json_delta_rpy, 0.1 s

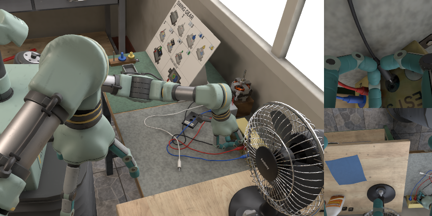R 258 -302 396, -1 0 -100, 34 94 0, 142, tips 0 -82 147, 71 41 147, -71 41 147. L 701 118 20, 35 -1 -93, 7 100 2, 5, tips 0 12 132, 7 -6 132, -4 -9 131. Camera 314 -678 881, 13 75 -65, 99 -11 7

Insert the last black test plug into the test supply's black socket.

{"left": {"grip": 0.14, "thumb": {"thumb_x": 0.0, "thumb_y": -3.5, "thumb_z": -3.5}, "index": {"index_x": -3.8, "index_y": 2.1, "index_z": -6.0}, "middle": {"middle_x": 3.2, "middle_y": 2.0, "middle_z": -6.0}}}
